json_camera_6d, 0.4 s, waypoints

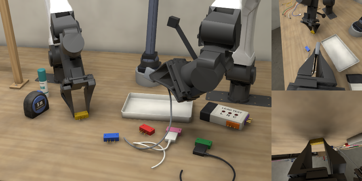R -162 63 1045, 22 97 -12, 94 -18 29, 39. L 48 -38 894, -69 38 62, 66 -4 75, 10. Camera 554, -2 -88 -47
{"right": {"position": [-0.162, 0.063, 1.045], "rotation": [-0.261, 0.181, 0.948, 0.939, -0.180, 0.293], "gripper": 0.039}, "left": {"position": [0.048, -0.038, 0.894], "rotation": [-0.312, -0.924, 0.220, 0.656, -0.042, 0.753], "gripper": 0.010}}

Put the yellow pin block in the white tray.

{"right": {"position": [-0.161, 0.055, 1.046], "rotation": [-0.268, 0.153, 0.951, 0.935, -0.198, 0.295], "gripper": 0.034}, "left": {"position": [0.048, -0.038, 0.895], "rotation": [-0.313, -0.924, 0.220, 0.657, -0.043, 0.753], "gripper": 0.005}}
